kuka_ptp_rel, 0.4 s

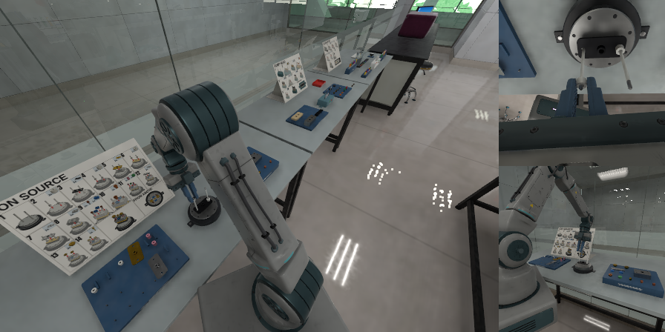R joints -29 29 -7 103 5 70 -12, 443 170 135, -35 -12 -93, 50 -86 -8, 13. Torso joints 534. Base. Camera -1 120 698, 65 -26 -71, -37 -93 0

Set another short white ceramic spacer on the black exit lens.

PTP_REL {A1 -0.53, A2 1.80, A3 -0.06, A4 0.63, A5 -0.43, A6 -2.52, A7 0.82}
GRIP(8.4)
